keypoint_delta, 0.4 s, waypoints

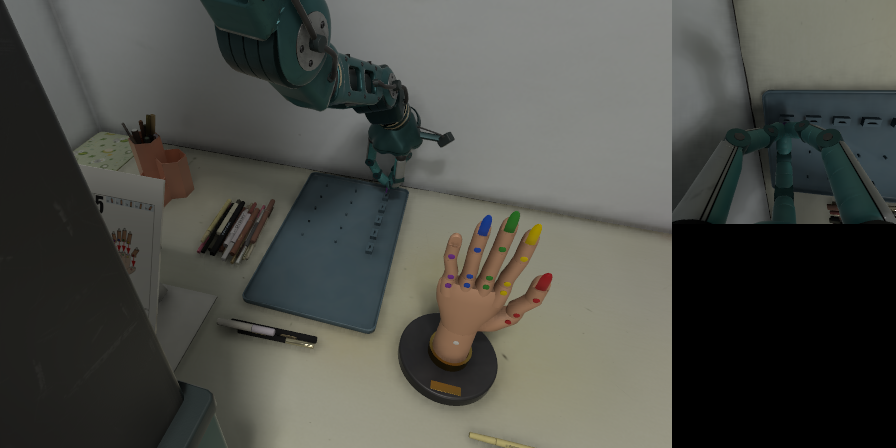R 124 499 690, 3 99 12, -73 10 -67, 0, tips 0 -7 152, 7 4 152, -7 4 152. Base. Camera 553, 2 67 74, 100 -3 0

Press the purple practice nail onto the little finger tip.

R500496500501500499500500499t500508496i489494494m512493492 B500500500
